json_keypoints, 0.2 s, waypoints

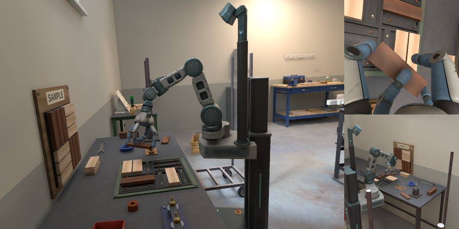R 462 311 120, 13 43 -89, 95 -30 0, 140, tips 0 -80 156, 41 0 158, 0 79 156, 13 0 136. Base. Camera 98 1352 467, 18 -97 -19, -98 -17 -6
{"arm": {"points": [445.9, 259.8, 227.1, 385.8, 335.0, 119.8, 538.2, 287.0, 119.7], "thumb": [0.0, -79.7, 156.4], "index": [41.2, 0.0, 157.6], "middle": [0.0, 79.0, 156.3], "ring": [12.6, 0.0, 135.9]}, "base": [0.0, 0.0, 0.000]}

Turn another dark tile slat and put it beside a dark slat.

{"arm": {"points": [441.0, 397.3, 212.9, 362.7, 441.6, 105.4, 506.4, 460.1, 106.0], "thumb": [0.0, -74.2, 157.4], "index": [40.9, 0.0, 157.5], "middle": [0.0, 71.4, 157.5], "ring": [12.7, 0.0, 135.9]}, "base": [0.1, 0.0, -0.001]}
